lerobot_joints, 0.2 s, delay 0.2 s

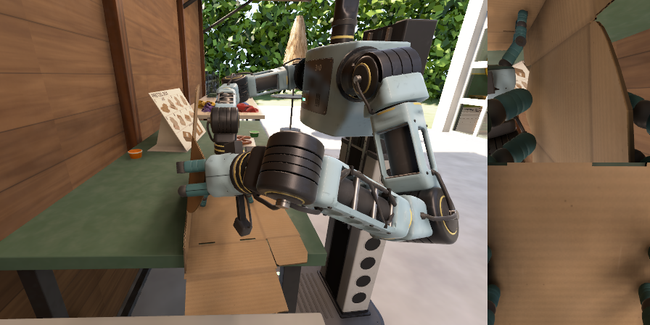R joints 80 -5 -100 80 82 -79 -97, 386 111 794, 0 0 -100, -100 -6 0, 112, tips 19 -66 131, 19 68 130, -19 67 131, -19 -66 130. L joints -9 30 32 116 96 -86 -155, 433 291 940, 48 -79 -38, 87 47 15, 48, tips 19 32 116, 19 -32 116, -19 -32 116, -19 32 115. Torso joints 637. Base. Camera 408 702 1122, -11 -93 -35, -99 11 1
{"right_j1.pos": 80.2, "right_j2.pos": -4.5, "right_j3.pos": -99.8, "right_j4.pos": 79.7, "right_j5.pos": 81.8, "right_j6.pos": -79.3, "right_j7.pos": -97.3, "right_grip.pos": 100, "right_thumb_x.pos": 18.6, "right_thumb_y.pos": -66.3, "right_thumb_z.pos": 130.7, "right_index_x.pos": 18.6, "right_index_y.pos": 67.8, "right_index_z.pos": 130.3, "right_middle_x.pos": -18.6, "right_middle_y.pos": 66.7, "right_middle_z.pos": 130.9, "right_ring_x.pos": -18.6, "right_ring_y.pos": -65.9, "right_ring_z.pos": 130.2, "left_j1.pos": -8.5, "left_j2.pos": 30.0, "left_j3.pos": 31.8, "left_j4.pos": 115.8, "left_j5.pos": 96.5, "left_j6.pos": -85.9, "left_j7.pos": -154.9, "left_grip.pos": 43, "left_thumb_x.pos": 18.6, "left_thumb_y.pos": 32.0, "left_thumb_z.pos": 115.5, "left_index_x.pos": 18.6, "left_index_y.pos": -32.1, "left_index_z.pos": 115.6, "left_middle_x.pos": -18.6, "left_middle_y.pos": -32.1, "left_middle_z.pos": 115.6, "left_ring_x.pos": -18.6, "left_ring_y.pos": 32.0, "left_ring_z.pos": 115.5, "t1.pos": 637.3, "forward.pos": 0.0, "left.pos": 0.0, "turn_left.pos": 0.0}

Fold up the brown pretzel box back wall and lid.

{"right_j1.pos": 79.6, "right_j2.pos": -4.6, "right_j3.pos": -100.4, "right_j4.pos": 79.5, "right_j5.pos": 81.4, "right_j6.pos": -78.8, "right_j7.pos": -97.3, "right_grip.pos": 92, "right_thumb_x.pos": 18.6, "right_thumb_y.pos": -63.6, "right_thumb_z.pos": 132.6, "right_index_x.pos": 18.6, "right_index_y.pos": 63.8, "right_index_z.pos": 132.3, "right_middle_x.pos": -18.6, "right_middle_y.pos": 65.5, "right_middle_z.pos": 131.6, "right_ring_x.pos": -18.6, "right_ring_y.pos": -63.9, "right_ring_z.pos": 132.2, "left_j1.pos": 6.6, "left_j2.pos": 35.3, "left_j3.pos": 19.7, "left_j4.pos": 101.3, "left_j5.pos": 96.0, "left_j6.pos": -84.1, "left_j7.pos": -137.2, "left_grip.pos": 42, "left_thumb_x.pos": 18.6, "left_thumb_y.pos": 30.8, "left_thumb_z.pos": 115.1, "left_index_x.pos": 18.6, "left_index_y.pos": -32.3, "left_index_z.pos": 115.2, "left_middle_x.pos": -18.6, "left_middle_y.pos": -32.3, "left_middle_z.pos": 115.2, "left_ring_x.pos": -18.6, "left_ring_y.pos": 32.3, "left_ring_z.pos": 115.2, "t1.pos": 636.6, "forward.pos": 0.1, "left.pos": -0.1, "turn_left.pos": 0.0}
